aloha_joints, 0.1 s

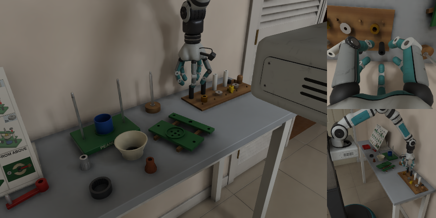R joints 9 56 88 0 36 -48, 640 -88 937, 0 0 -100, 78 63 0, 63, tips 0 -40 146, 37 -12 146, 23 32 146, -23 32 147, -38 -12 147. Torso joints 863. Base. Camera -6 458 1288, 74 -46 -49, -55 -83 -4
[0.151, 0.983, 1.530, -0.001, 0.628, -0.829, 0.40, 0.000, -0.040, 0.146, 0.037, -0.012, 0.146, 0.023, 0.032, 0.146, -0.023, 0.032, 0.147, -0.038, -0.012, 0.147, 0.863, 0.000, 0.000, 0.000]

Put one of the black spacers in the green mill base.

[0.150, 1.000, 1.518, -0.001, 0.623, -0.828, 0.37, 0.000, -0.037, 0.146, 0.034, -0.011, 0.146, 0.021, 0.029, 0.146, -0.021, 0.029, 0.147, -0.034, -0.011, 0.146, 0.863, 0.000, 0.000, 0.000]
